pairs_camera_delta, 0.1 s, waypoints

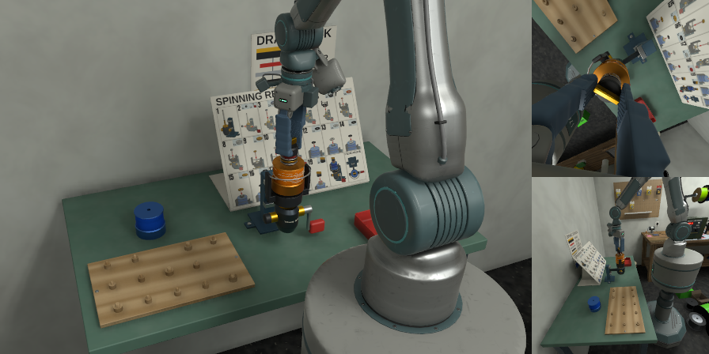R 60 -73 1209, -2 85 52, 46 -46 76, 36. Base. Camera 836, 2 -85 -52

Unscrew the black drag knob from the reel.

position x=-13 y=+1 z=+1 rotation rx=+0.9 ry=-35.6 rz=-22.1 grip=-9 | base forward=+0 left=+0 turn_left=+0.0
